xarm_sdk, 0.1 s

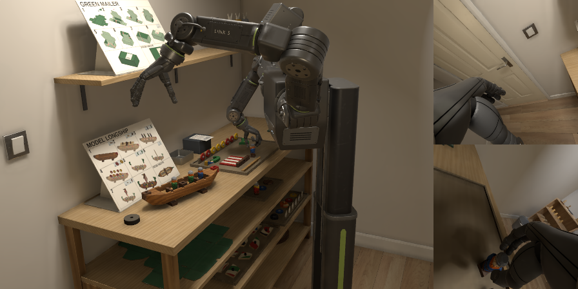R 117 -633 913, -1 0 -100, -98 -19 1, 32, tips 13 17 104, 20 61 105, 5 62 105, -8 34 55, -18 33 50. L 475 312 1354, 0 0 -100, -100 0 0, 81, tips 13 10 103, 18 -89 104, 3 -90 105, -11 -90 102, -24 -88 86. Base. Camera 347 1400 1574, -2 -95 -30, -100 4 -4
right.set_servo_cartesian([116.5, -633.0, 912.8, 179.7, 0.3, -79.1])
right.set_gripper_position(339)
right.move_thumb(12.8, 17.1, 104.4)
right.move_index(20.1, 61.4, 104.9)
right.move_middle(4.9, 62.3, 105.2)
right.move_ring(-8.0, 33.8, 55.4)
right.move_little(-18.0, 32.9, 50.1)
left.set_servo_cartesian([474.5, 312.3, 1354.0, 179.9, 0.0, -90.0])
left.set_gripper_position(850)
left.move_thumb(12.6, 10.4, 103.3)
left.move_index(17.7, -89.0, 104.3)
left.move_middle(3.3, -89.5, 105.2)
left.move_ring(-10.6, -90.1, 102.1)
left.move_little(-23.6, -87.9, 85.7)
base.move(0.0, 0.0, 0.0)

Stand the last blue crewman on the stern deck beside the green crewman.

right.set_servo_cartesian([116.5, -633.0, 913.0, 179.7, 0.2, -79.1])
right.set_gripper_position(305)
right.move_thumb(12.8, 19.1, 104.4)
right.move_index(20.1, 59.4, 104.9)
right.move_middle(4.9, 59.3, 105.2)
right.move_ring(-8.0, 33.8, 54.9)
right.move_little(-17.9, 32.9, 50.2)
left.set_servo_cartesian([474.7, 312.7, 1353.9, 179.9, 0.0, -90.0])
